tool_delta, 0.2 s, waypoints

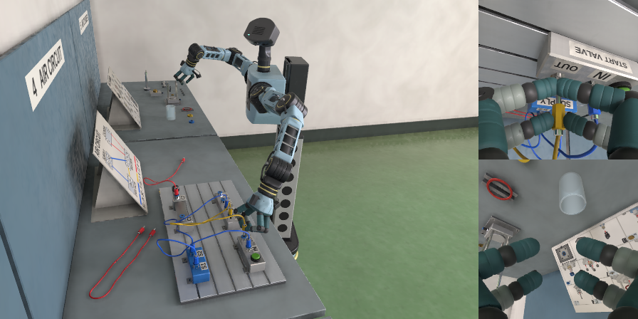R -316 543 2035, -44 87 24, -48 0 -88, 29, tips 19 -23 109, 19 23 109, -19 23 109, -19 -23 109. L 49 694 873, -42 84 -35, 64 -1 -77, 0, tips 19 4 109, 19 -6 110, -19 -11 108, -19 12 108. Base. Camera 1586, 2 45 89, 100 -4 0

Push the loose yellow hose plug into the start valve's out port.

R500500500500500500499t500500500i500500500m500500500r500500500 L504500505500500500501t500489490i500516485m500514489r500486490 B500500500
